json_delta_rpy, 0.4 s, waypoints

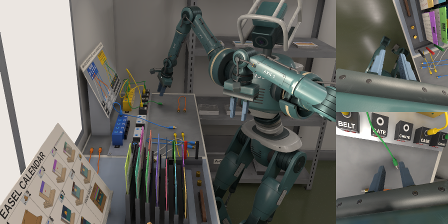R 144 -653 105, 9 -34 -94, -20 -93 32, 32. L 331 165 322, 0 1 -100, 34 -94 -1, 32. Base. Camera 1121 914 807, -50 -76 -41, -84 54 2

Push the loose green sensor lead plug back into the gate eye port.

{"right": {"position": {"x": -15.9, "y": -22.7, "z": -23.8}, "rotation": {"roll": 18.8, "pitch": 20.7, "yaw": 16.6}}, "left": {"position": {"x": -0.1, "y": -0.1, "z": -0.1}, "rotation": {"roll": 0.0, "pitch": 0.1, "yaw": 0.0}}}
